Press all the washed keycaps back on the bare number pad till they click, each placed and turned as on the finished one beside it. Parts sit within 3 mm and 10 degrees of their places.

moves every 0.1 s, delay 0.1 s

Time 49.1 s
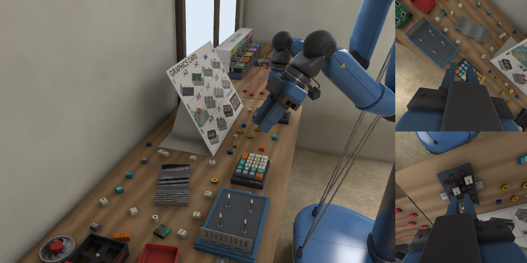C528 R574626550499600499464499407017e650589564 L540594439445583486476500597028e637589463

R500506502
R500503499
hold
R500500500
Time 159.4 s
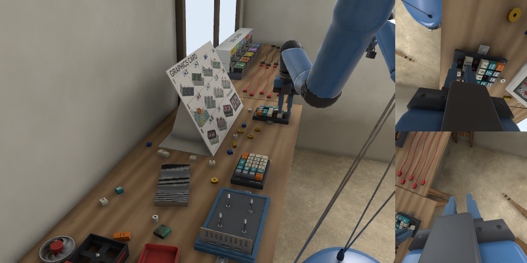C528 R650593582489582556598500519028e668589484 L583631542501600500405501532021e583578463

hold
hold
L499501498499500499500
L496485495500501500507
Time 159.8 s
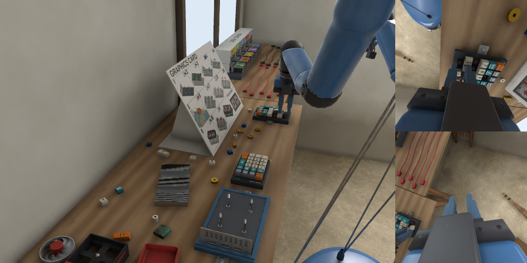C528 R650594582489582556598500519028e668589484 L583631542501600500405501532021e583579462

L488477487501502500500
L480480475501504500500
L472488464500507500500
L466495457500508500500
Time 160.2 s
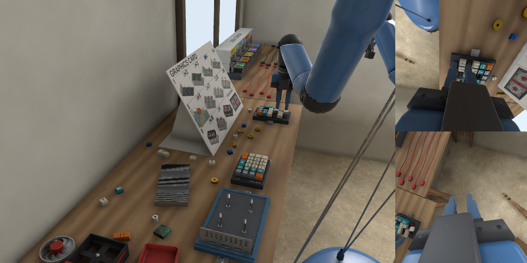C528 R649594584489583555598500519028e668589485 L578624536500600500407500535021e582581457

L463500455502509500500
L462501456504510501500
L462500455503510502500
L462500453500509502500
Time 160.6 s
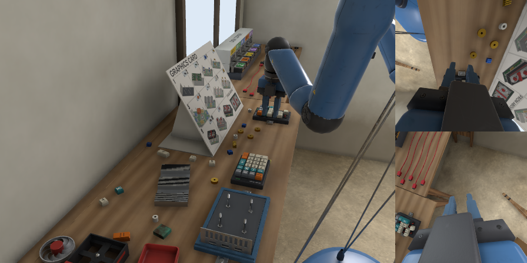C528 R649594583489583555598500519028e668589484 L560623514500600505413497550028e579588435

L462500452499509502500
L461501453499509502500
L461501453499509502500
L461500453499510502500
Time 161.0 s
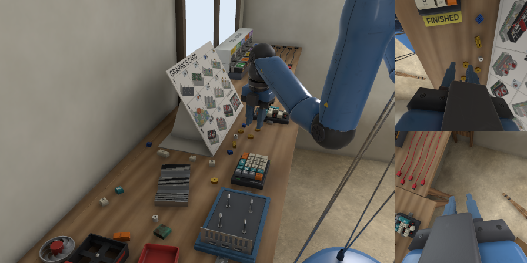C528 R649594583489582556598500519028e668589484 L543623493498600505421496561028e582589423

L461500453498510502500
L461501453498509502500
L461501453498509502500
L461500453498509501500
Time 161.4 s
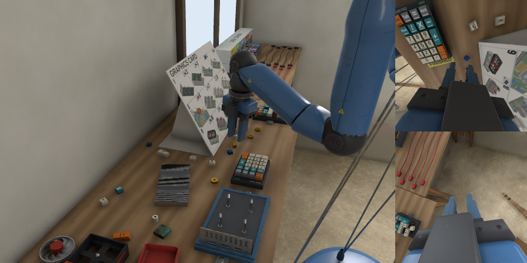C528 R649594583489582556598500519028e668589484 L526623472497600504431495572028e585589419

L461500452498509501500
L461500452498509502500
L461500453498510502500
L461500453498510501500
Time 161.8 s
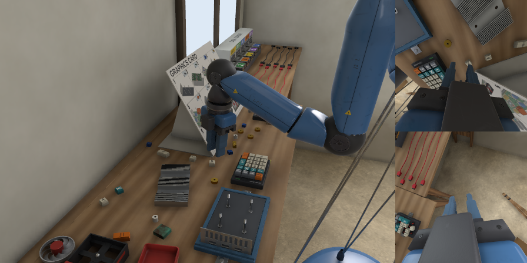C528 R649594583489583556598500519028e668589484 L510623451496600503442495581028e581589421

L460500452498509501500
L460500452497509501500
L460500452497509501500
L461500452498509500500
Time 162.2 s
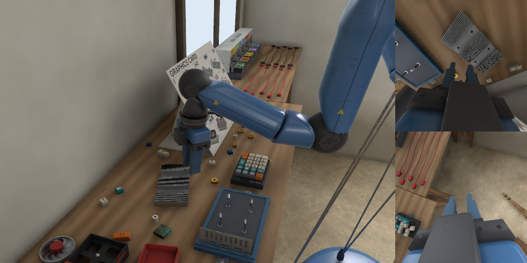C528 R649594583489582556598500519028e668589484 L493623430496600501455497589028e569588421

L462500452499510498500
L461500452499510496500
L461500452499509497500
L462500453499509499500
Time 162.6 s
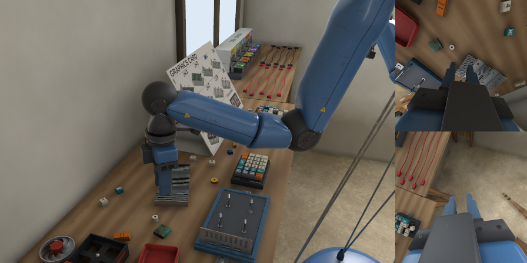C528 R649594583489582556598500519028e668589484 L476624408500600501468499595028e551583416

L465505457499509500500
L470511464499509501500
L480517476500508501500
L489521488500505500500
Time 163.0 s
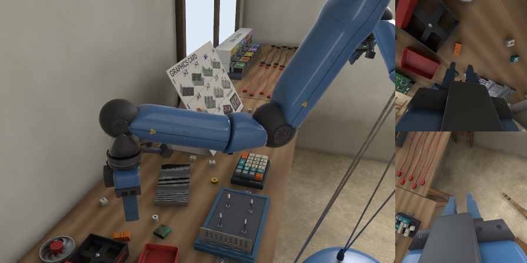C528 R649594583489582556598500519028e668589484 L463627391500600500481500598028e539577409

L495517495499503500500
L498510499499501501500
L499505500
L500502500
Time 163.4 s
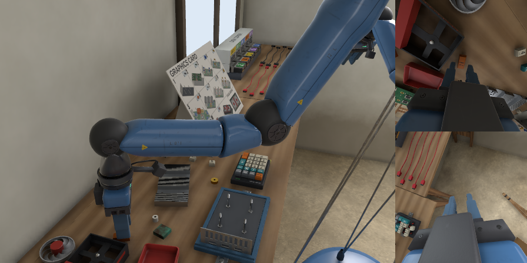C528 R649594583490583556598500519028e668589484 L461634389501600500485500599028e538576409

hold
hold
L500506500
L500511501500499500500
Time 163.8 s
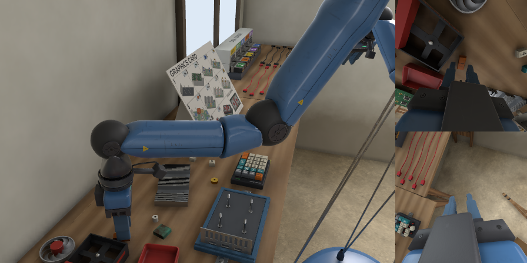C528 R649594583490582556598500519028e668589484 L461635389500600500485500599028e538576409

L500509501
L499505500
L500503500
hold
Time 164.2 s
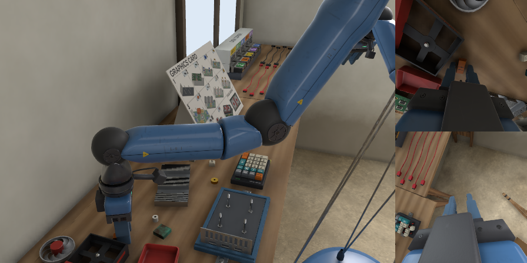C528 R649594583490582556598500519028e668589484 L460638389500600500484500599028e538576409

hold
L500499500500500500485
hold
hold
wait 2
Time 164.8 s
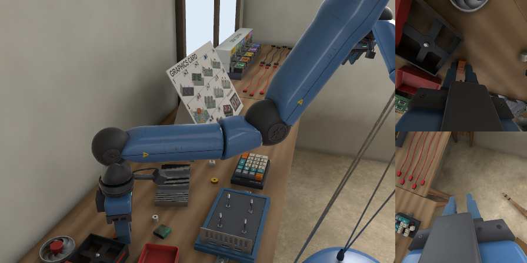C528 R649594583490582556598500519028e668589484 L461638389500600500484500599017e538576409

hold
hold
L500500500500500500495
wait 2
L500491500
L501482501
L505473506500501500500
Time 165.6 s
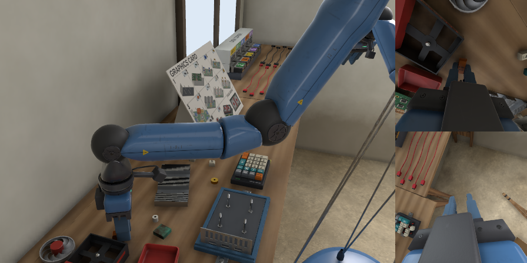C528 R649594583490582556598500519028e668589484 L460636389500600500484500599017e538576409

L511469513500502500500
L521475525500503500500
L530484537500503499500
L535492545500504499500
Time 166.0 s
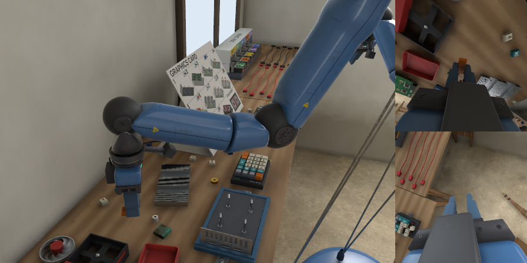C528 R649594583490582556598500519028e668589484 L469624400500600500488500599017e546581414

L537498548501504500500
L538501548501504502500
L537501548501504504500
L537501548501504503500
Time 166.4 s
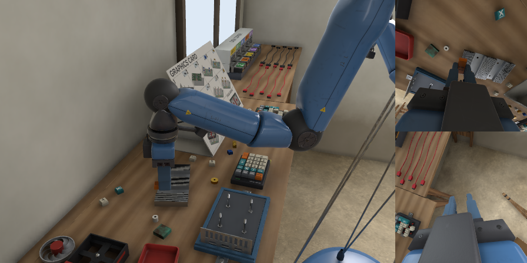C528 R649594583490583556598500519028e668589484 L485623421496600500494500600017e564587420

L538501548501504501500
L538500548501504500500
L538500548501504499500
L538501548501504499500
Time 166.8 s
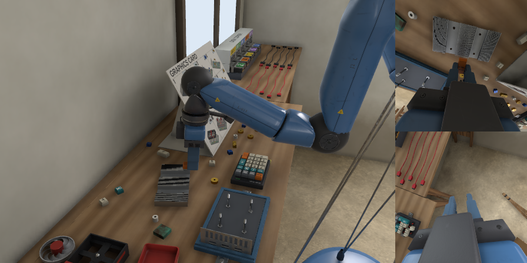C528 R649594583490582556598500519028e668589484 L502623442495600501500499600017e578589422

L538501548502504499500
L538501548502504499500
L538500549502504499500
L539501549501504499500
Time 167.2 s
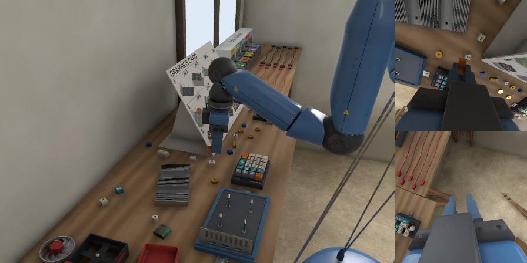C528 R649594583490582556598500519028e668589484 L518623464496600502506498600017e584589420

L538501549501504499500
L538500548502504499500
L538500548502504499500
L538501549501504499500
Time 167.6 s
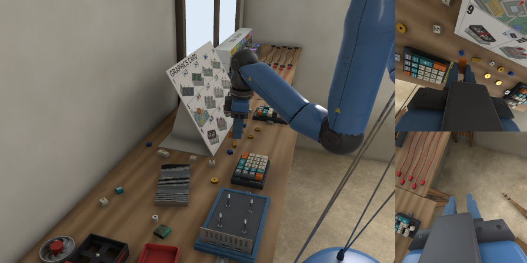C528 R649594583490582556598500519028e668589484 L535623485496600504512497599017e582589422

L538500549501504498500
L538500549501504498500
L539500549500504499500
L539500548498504498500
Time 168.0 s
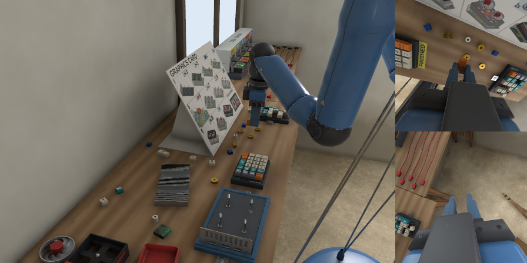C528 R649594583490582556598500519028e668589484 L552623506498600504518497598017e579588433

L539500548497504498500
L539500548497504499500
L538500548499504499500
L538500549501504499500
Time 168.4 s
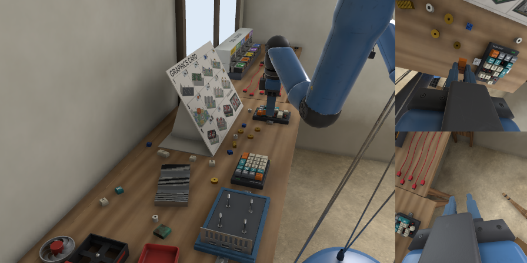C528 R649594583490583556598500519028e668589484 L568623527500600499524501597017e579584451

L538500548501504499500
L534501543501504500500
L529504537501504500500
L521507526500503500500
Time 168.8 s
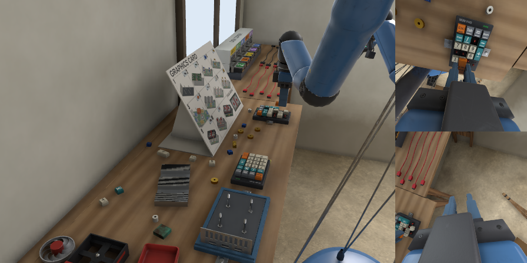C528 R649594583490582556598500519028e668589484 L583624546500600500530500595017e583576467

L513509516500502499500
L506509508501501499500
L502506502
L500503500
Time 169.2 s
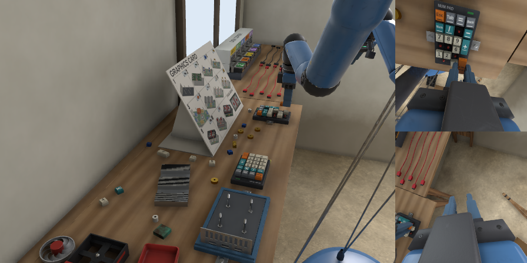C528 R649594583490583556598500519028e668589484 L587628551500600500532500595017e585574471

hold
hold
hold
L500504500
L499507500
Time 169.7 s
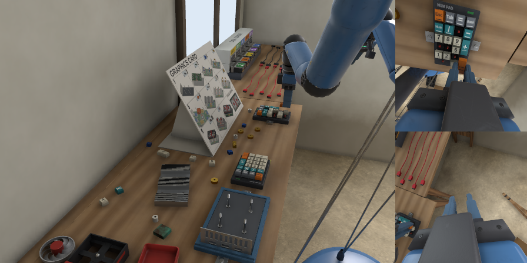C528 R649594583490583556598500519028e668589484 L586628551500600500532500595017e584574471

L499507500
L500504500500500500510
L500502500500500501504
hold
